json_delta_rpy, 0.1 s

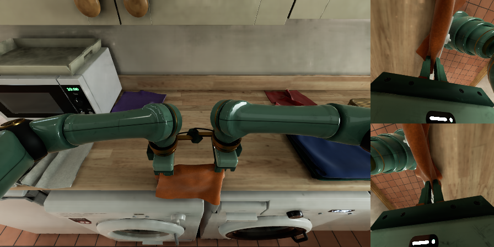R 362 -101 1016, -1 0 -100, 100 0 -1, 8. L 352 53 1014, -1 0 -100, -100 0 1, 11. Base. Head 0 46. Camera 122 0 1455, 70 0 -72, 0 -100 0

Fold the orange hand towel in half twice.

{"right": {"position": {"x": 8.8, "y": -0.1, "z": -9.0}, "rotation": {"roll": -0.1, "pitch": 0.8, "yaw": 0.0}, "grip": 0.06}, "left": {"position": {"x": 8.0, "y": 0.0, "z": -9.0}, "rotation": {"roll": 0.1, "pitch": 0.9, "yaw": 0.0}, "grip": 0.05}}
